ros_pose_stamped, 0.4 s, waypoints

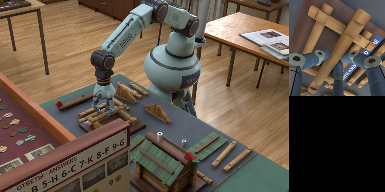R 141 -636 99, 3 0 -100, -100 -5 -3, 17, tips 0 -22 147, 10 10 144, -10 10 144. Base. Camera 1205 -1325 965, -65 55 -53, 64 77 2
pose: {position: {x: 0.1415, y: -0.6355, z: 0.0988}, orientation: {x: -0.725, y: 0.689, z: -0.011, w: 0.010}}
gripper: {position: 0.0170}
thumb: {thumb_x: 0.0000, thumb_y: -0.0217, thumb_z: 0.1465}
index: {index_x: 0.0103, index_y: 0.0095, index_z: 0.1439}
middle: {middle_x: -0.0100, middle_y: 0.0095, middle_z: 0.1436}
base: {forward: 0.0000, left: 0.0000, turn_left: 0.000}

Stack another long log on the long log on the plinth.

pose: {position: {x: 0.1924, y: -0.6181, z: 0.0788}, orientation: {x: -0.722, y: 0.692, z: -0.016, w: 0.018}}
gripper: {position: 0.0022}
thumb: {thumb_x: 0.0000, thumb_y: -0.0117, thumb_z: 0.1426}
index: {index_x: 0.0066, index_y: 0.0037, index_z: 0.1415}
middle: {middle_x: -0.0062, middle_y: 0.0037, middle_z: 0.1409}
base: {forward: -0.0001, left: 0.0001, turn_left: 0.000}
